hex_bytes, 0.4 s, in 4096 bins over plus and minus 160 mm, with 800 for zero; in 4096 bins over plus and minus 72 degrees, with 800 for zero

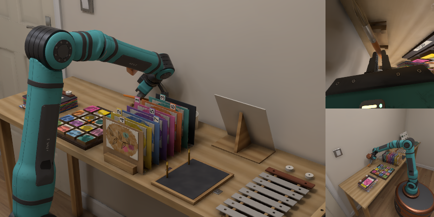R -100 761 1860, -43 76 48, -50 24 -83, 12. Camera 817, 0 40 92, 100 0 0

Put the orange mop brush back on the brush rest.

82781183F800800800FFE
